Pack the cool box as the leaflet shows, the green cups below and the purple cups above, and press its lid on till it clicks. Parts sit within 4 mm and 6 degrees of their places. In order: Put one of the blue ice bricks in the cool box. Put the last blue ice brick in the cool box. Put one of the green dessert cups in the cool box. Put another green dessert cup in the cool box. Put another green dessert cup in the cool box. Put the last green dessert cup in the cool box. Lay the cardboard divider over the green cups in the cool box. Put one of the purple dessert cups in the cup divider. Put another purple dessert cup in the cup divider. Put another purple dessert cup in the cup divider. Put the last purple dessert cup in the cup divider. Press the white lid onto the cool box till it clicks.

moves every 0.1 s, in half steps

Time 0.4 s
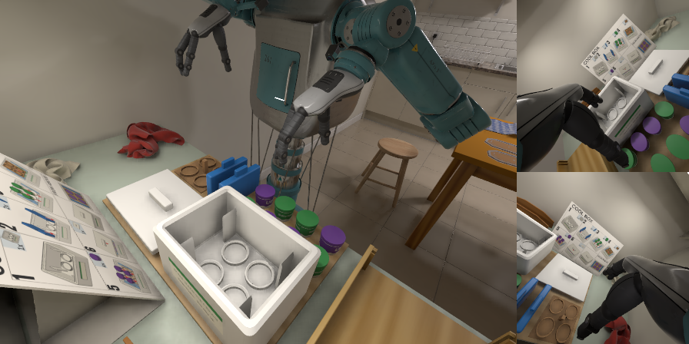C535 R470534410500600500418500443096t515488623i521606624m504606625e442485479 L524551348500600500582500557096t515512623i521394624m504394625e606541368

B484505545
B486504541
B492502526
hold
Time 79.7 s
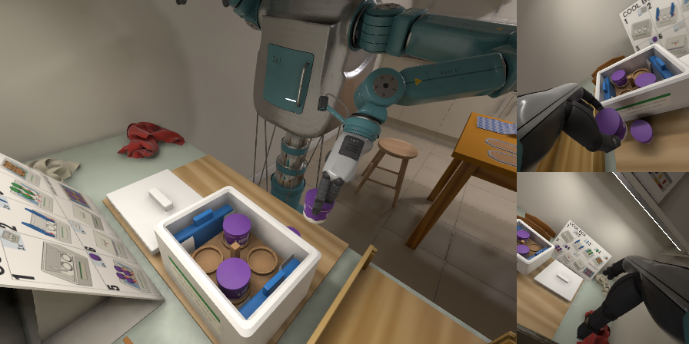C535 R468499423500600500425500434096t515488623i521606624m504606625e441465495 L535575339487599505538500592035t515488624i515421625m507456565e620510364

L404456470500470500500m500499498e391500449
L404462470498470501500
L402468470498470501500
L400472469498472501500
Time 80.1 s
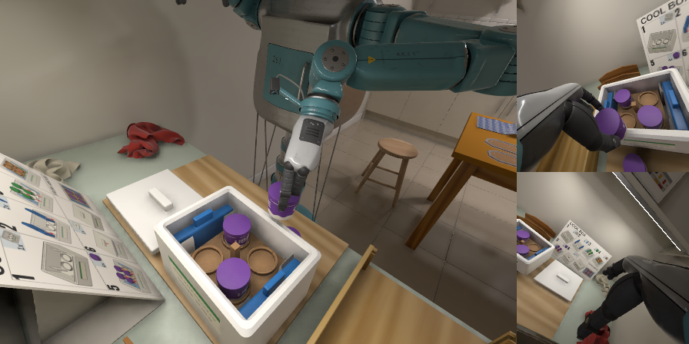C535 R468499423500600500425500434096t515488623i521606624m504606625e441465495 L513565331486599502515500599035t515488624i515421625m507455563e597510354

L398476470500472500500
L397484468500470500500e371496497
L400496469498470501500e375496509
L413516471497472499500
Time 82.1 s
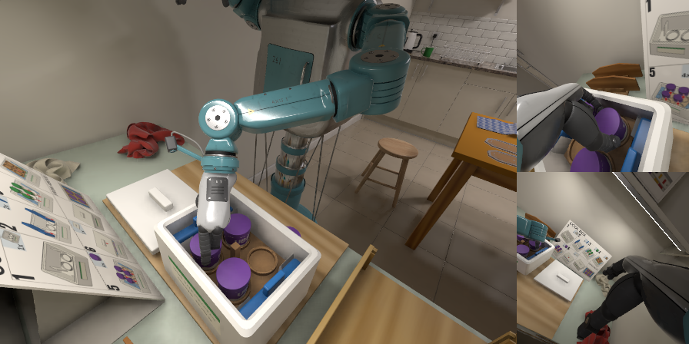C535 R468499423500600500425500434096t515488623i521606624m504606625e441465495 L481590320486599497480500598035t515488624i515421625m507455563e553523360

L500504500
hold
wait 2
L500502500t501493499i501507499
Lt499500500i500501500
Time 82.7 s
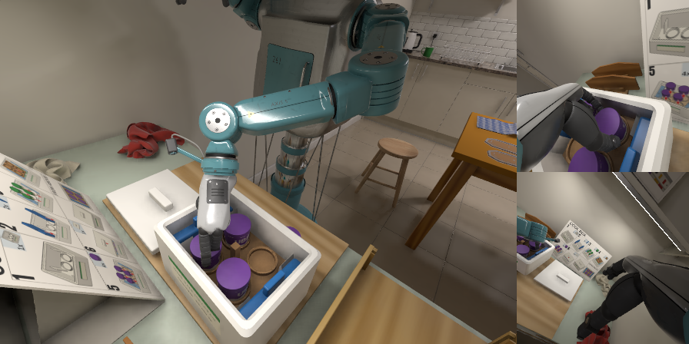C535 R468499423500600500425500434096t515488623i521606624m504606625e441465495 L481591320486599497480500598035t515488624i516421625m507455563e553523360

L500502500t500501500i500499500
Lt500501500i500498500
Lt500502500i500498500
Lt500503500i500498500
Lt500506500i500494500m500501504
L500498500t501503500m500501506
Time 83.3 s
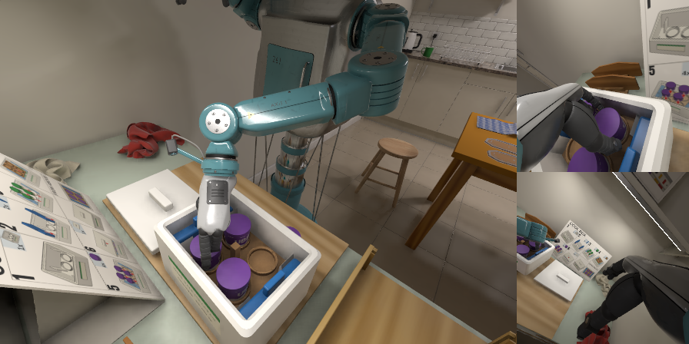C535 R468499423500600500425500434096t515488623i521606624m504606625e441465495 L481591320486599497480500598044t515494624i515415625m507456565e553524360

L503486501501498497500m500500506
L508470504m500500506
L530454514502496493500m499500505
L555444527503496491500m499501504
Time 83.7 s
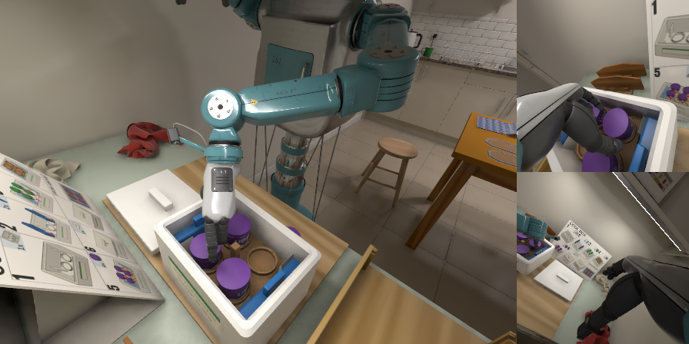C535 R468499423500600500425500434096t515488623i521606624m504606625e441465495 L486584322490599498478500597045t516494624i516413625m506456572e555521358

L577448538502494487500e564466475
L592458546504492486500e569470478
L602472549505492484500m500500501e570478482
L604482549505494484500e567484487
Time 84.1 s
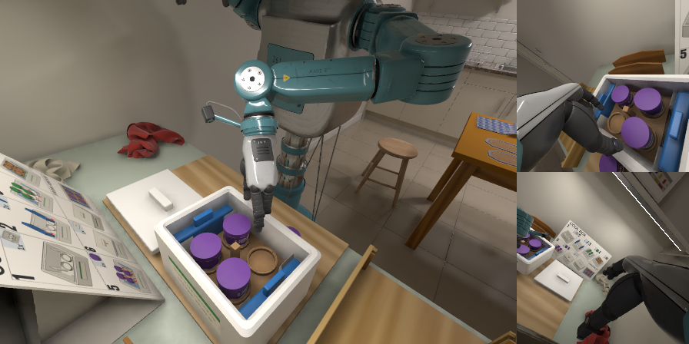C535 R468499423500600500425500434096t515488623i521606624m504606625e441465495 L505576332499600500473500596045t516494624i516413625m506457574e569515354

L602500549505494484500
L597518549506492486500
L578556540505492484500
L552588525503494484500
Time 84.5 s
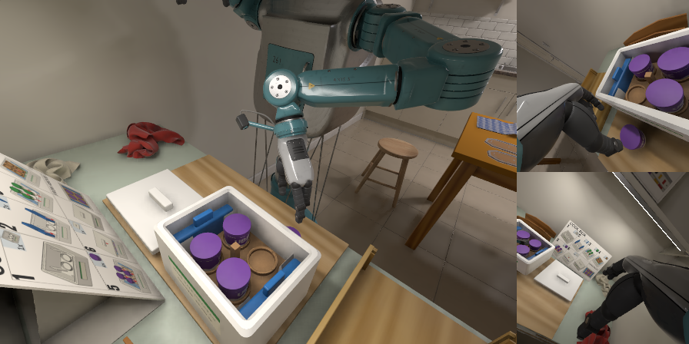C535 R468499423500600500425500434096t515488623i521606624m504606625e441465495 L522580340507600502469500595045t516494624i516413625m506457574e581516353

L525604513503496489500
L510600505502496493500e480540509
L503576501e479528507
L500548500
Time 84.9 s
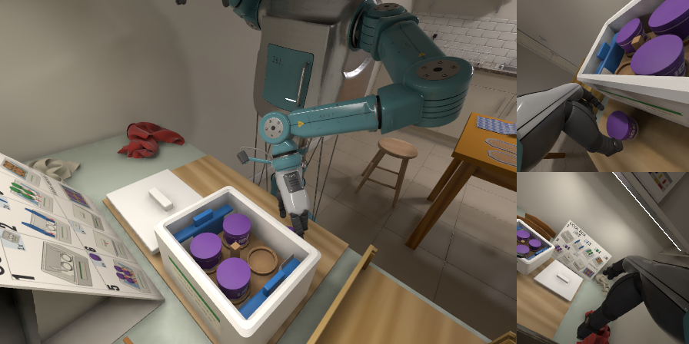C535 R468499423500600500425500434096t515488623i521606624m504606625e441465495 L525601342513599504466500594045t516494624i516413625m506457574e577524355

L500524500
hold
hold
hold
L500514500t500495500i500505500
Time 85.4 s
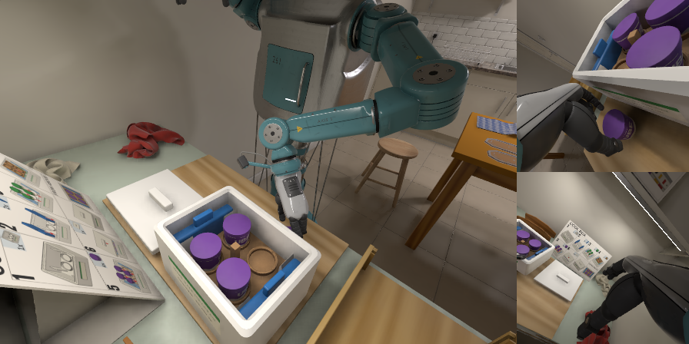C535 R468499423500600500425500434096t515488623i521606624m504606625e441465495 L525603342513599504467500594045t516494624i516413625m506457574e577526355

L500528500
L500530500i500505500
L500520500t499496500i499505500
L500510500t499496500i499505500
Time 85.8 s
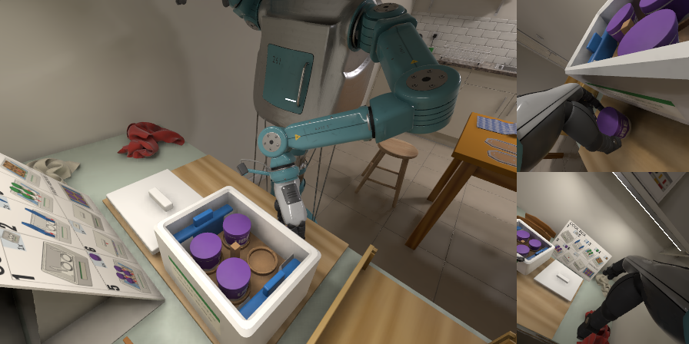C535 R468499423500600500425500434096t515488623i521606624m504606625e441465495 L525608342513599504467500594037t516489624i515418625m506457574e576528356

Li499500500
Lt501498500i501503500
L500500500t501493500i501508500m500500498
L500488500t501489499i502514499m501500497
L500474500t501488499m501500497
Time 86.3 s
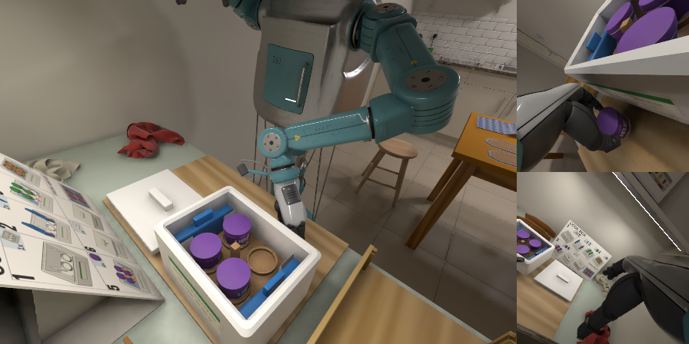C535 R468499423500600500425500434096t515488623i521606624m504606625e441465495 L525608342513599504467500594035t515488625i515420626m506457573e576528356

L500448500t501485498i501514498m500500497
L500424500502500499500m500500497e516462491
L500406500m500500497e517450488
L498398501500502500500m500500497
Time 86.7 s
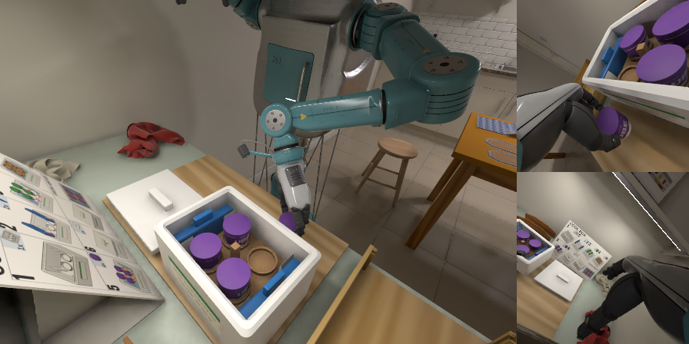C535 R468499423500600500425500434096t515488623i521606624m504606625e441465495 L525596342513599505467500594034t515487624i515421626m506457569e579521354

L497396497500504500500
L493396490500506500500t500486499m500500497
L479404475499508498500
L466416458499508498500m500500497
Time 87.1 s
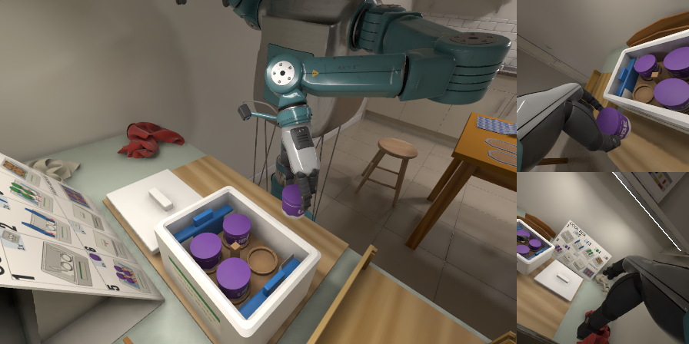C535 R468499423500600500425500434096t515488623i521606624m504606625e441465495 L523572340513599504471500596034t515488624i515421626m506457565e581513353

L451442438502508499500e470470499
L441470427500508500500e456480501
L441500428500508500500t501486498m500499499e449494504
L451520440498508501500
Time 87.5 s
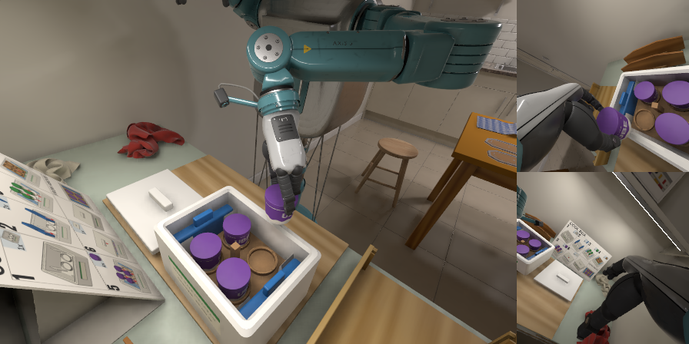C535 R468499423500600500425500434096t515488623i521606624m504606625e441465495 L513565326514599504476499597034t515488625i515421626m506456563e573509353

L469530462498506501500
L486530483498504501500
L496520495
hold
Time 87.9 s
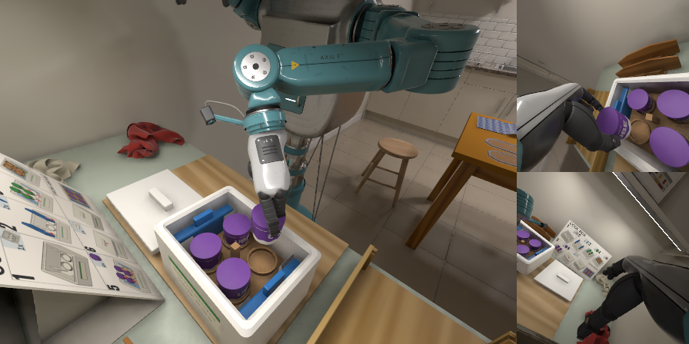C535 R468499423500600500425500434096t515488623i521606624m504606625e441465495 L509570321514599503479500598034t515488624i515421626m506456563e569511353

hold
hold
L502512499499500503500
L502530499497500505500
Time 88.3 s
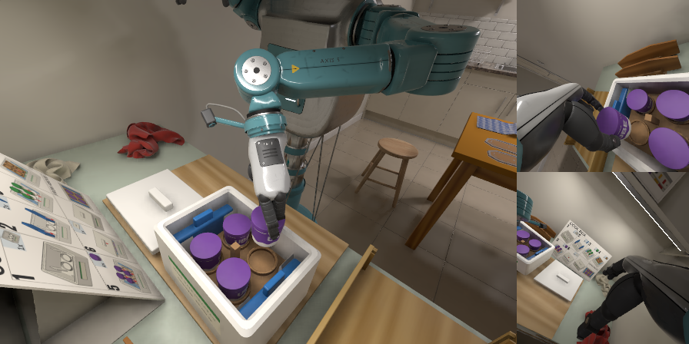C535 R468499423500600500425500434096t515488623i521606624m504606625e441465495 L509572321513599502479500598034t515488624i515421626m506456563e569511353

L502556499
L500574500
L500572500
L500558500
